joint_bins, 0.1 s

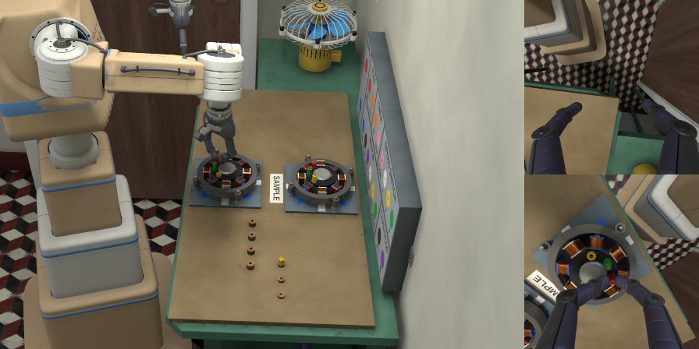R joints 87 16 -111 97 -64 -6 46, 354 -127 909, 0 8 -100, -57 82 6, 6, tips 0 -11 146, 0 12 146. L joints 104 39 -117 117 -69 1 69, 342 273 986, 0 0 -100, 12 99 0, 89, tips 0 53 146, 0 -52 147. Torso joints 605. Base. Camera 61 -1450 2049, 22 72 -66, 96 -27 3

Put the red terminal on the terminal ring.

128 128 128 128 128 128 128 0 128 125 129 128 133 130 128 128 128 128 128 128 128 180 128 128 128 128 128 128 128 128 128 128
